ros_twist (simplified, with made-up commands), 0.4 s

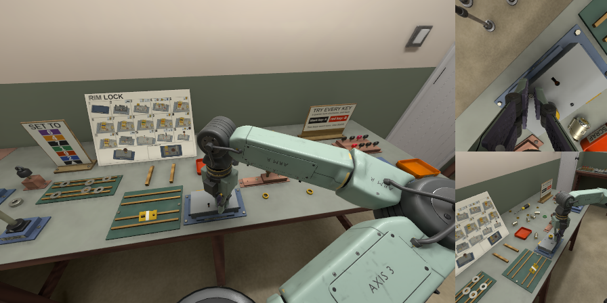R 538 -42 54, 1 0 -100, 70 72 0, 8. Base. Camera 241 -14 490, 78 -13 -61, -16 -99 0

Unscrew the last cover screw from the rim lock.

twist: {linear: {x: -0.005, y: -0.013, z: 0.000}, angular: {x: -0.01, y: 0.00, z: 2.23}}
gripper: {position: 0.007}
cmd_vel: {linear: {x: 0.000, y: 0.000}, angular: {z: 0.000}}
